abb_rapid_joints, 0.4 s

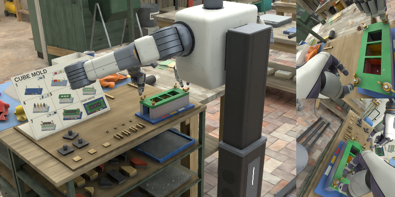R joints 27 63 -47 123 85 -62 -42, 367 -188 145, -3 -2 -100, 7 100 -2, 11, tips 15 28 125, 15 66 126, 6 43 74, -10 41 66, -21 39 59. L joints 64 39 -89 116 47 -52 31, 455 22 146, 0 1 -100, -59 81 0, 12, tips 15 -28 124, 16 -65 125, 7 -44 74, -10 -40 66, -21 -39 59. Torso joints 817. Base. Camera -837 1092 861, 69 -59 -41, -67 -75 -4
T_ROB_R: MoveAbsJ [26.8,62.9,-46.7,122.7,84.9,-62.2,-41.9], vmax, fine, tool0;
T_ROB_R: g_MoveTo 11.5;
T_ROB_R: Set_thumb [15.1,28.1,124.5];
T_ROB_R: Set_index [15.3,65.7,125.9];
T_ROB_R: Set_middle [6.4,43.5,74.0];
T_ROB_R: Set_ring [-10.1,40.5,65.6];
T_ROB_R: Set_little [-21.3,39.0,59.3];
T_ROB_L: MoveAbsJ [64.2,38.6,-89.0,115.6,47.0,-52.3,30.7], vmax, fine, tool0;
T_ROB_L: g_MoveTo 11.6;
T_ROB_L: Set_thumb [15.0,-27.9,124.4];
T_ROB_L: Set_index [15.5,-65.4,125.5];
T_ROB_L: Set_middle [6.6,-43.8,73.8];
T_ROB_L: Set_ring [-9.6,-40.1,65.7];
T_ROB_L: Set_little [-21.2,-38.9,59.5];
Set_torso [817.1];
Set_base [0.0,0.0,0.0];

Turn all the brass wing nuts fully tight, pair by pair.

T_ROB_R: MoveAbsJ [34.2,56.0,-49.0,112.8,93.5,-76.2,-63.9], vmax, fine, tool0;
T_ROB_R: g_MoveTo 11.4;
T_ROB_R: Set_thumb [14.8,28.3,124.3];
T_ROB_R: Set_index [15.2,65.4,125.9];
T_ROB_R: Set_middle [6.4,43.4,74.1];
T_ROB_R: Set_ring [-10.1,40.5,65.5];
T_ROB_R: Set_little [-21.0,39.0,59.4];
T_ROB_L: MoveAbsJ [57.4,36.2,-85.5,122.4,30.1,-68.5,55.2], vmax, fine, tool0;
T_ROB_L: g_MoveTo 11.4;
T_ROB_L: Set_thumb [14.5,-27.6,124.1];
T_ROB_L: Set_index [15.4,-65.6,125.5];
T_ROB_L: Set_little [-20.6,-39.0,58.9];
Set_base [0.0,0.1,0.0];
